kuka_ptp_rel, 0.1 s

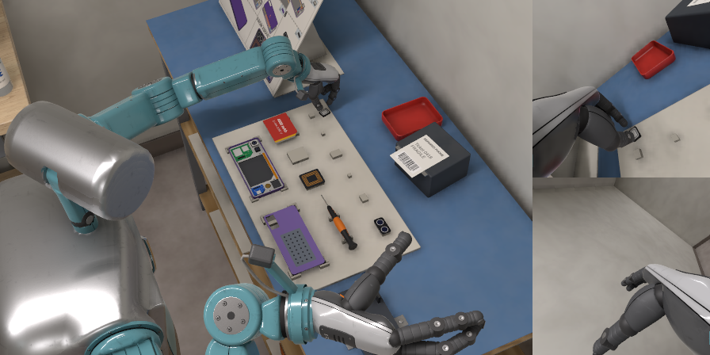R joints 4 103 62 124 47 -84 154, 439 -426 600, 98 15 15, 15 -99 -4, 96, tips 15 -12 123, 21 106 124, 4 106 125. L joints 64 40 -38 74 38 -73 28, 664 373 42, 0 0 -100, -98 -21 0, 5, tips 15 -33 125, 16 -61 126, 6 -44 74. Torso joints 260. Base. Camera 171 -765 1305, 17 61 -78, 92 -38 -9

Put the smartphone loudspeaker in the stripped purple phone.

L: PTP_REL {A1 -0.35, A2 -0.01, A3 -0.01, A4 0.00, A5 -0.12, A6 0.33, A7 0.09}
L: GRIP(4.4)
